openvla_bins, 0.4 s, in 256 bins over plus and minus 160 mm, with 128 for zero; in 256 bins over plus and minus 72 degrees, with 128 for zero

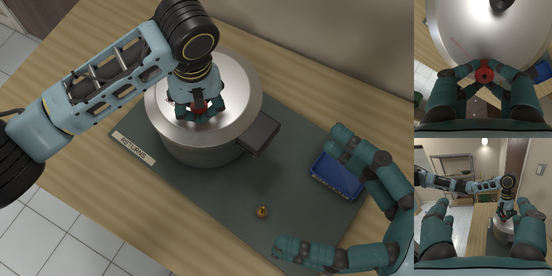R 110 56 375, -86 -42 30, 51 -78 36, 112, tips 19 -66 131, 19 66 131, -19 66 131, -19 -66 131. L -16 -52 673, 5 40 92, 98 -20 4, 11, tips 19 16 130, 19 -12 130, -19 -1 129, -19 5 130. Base. Camera 807, -5 -40 -92

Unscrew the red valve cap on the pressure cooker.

128 128 128 128 128 128 255 128 128 128 128 128 128 128 128 128 128 128 128 128 128 128 128 128 128 46 128 138 131 128 113 133 128 114 134 128 142 134 128 128 128
